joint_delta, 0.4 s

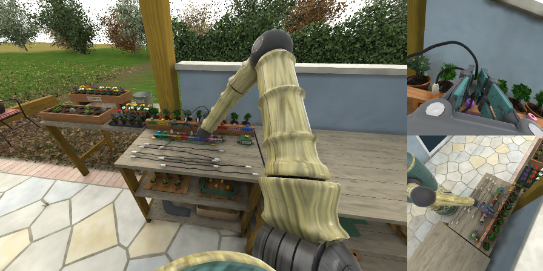R joints 136 33 -1 111 17 78 153, 816 -597 178, 73 -69 0, -69 -73 0, 12. Torso joints 569. Base. Head -36 35. Camera 123 -53 615, 66 -48 -57, -59 -81 0

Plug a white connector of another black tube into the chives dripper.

R547549480590461560486495 B500500500
